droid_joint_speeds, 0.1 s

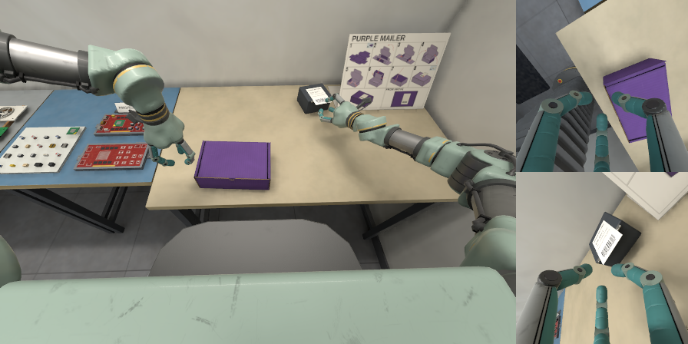R joints 60 47 -84 73 -8 -11 -86, 731 -302 107, 88 29 -37, -37 -6 -93, 34, tips 0 -25 147, 21 12 146, -22 12 146. L joints 116 41 -128 119 -103 75 53, 431 211 189, 0 0 -100, 100 7 0, 34, tips 0 25 147, 21 -13 146, -22 -13 147. Torso joints 449. Base. Head -2 57. Camera 96 -3 631, 53 -1 -85, -3 -100 0

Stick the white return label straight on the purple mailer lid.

[0.03, 0.01, -0.07, -0.08, 0.10, 0.06, -0.18, 0.76, 0.000, 0.000, 0.000, 0.000, 0.000, 0.000, 0.000, 0.000, 0.000, 0.00, 0.00, 0.00, 0.00, 0.00, 0.00, 0.00, 0.76, 0.000, 0.000, 0.000, 0.000, 0.000, 0.000, 0.000, 0.000, 0.000, 0.000, 0.000, 0.000, 0.00, 0.00, 0.00]
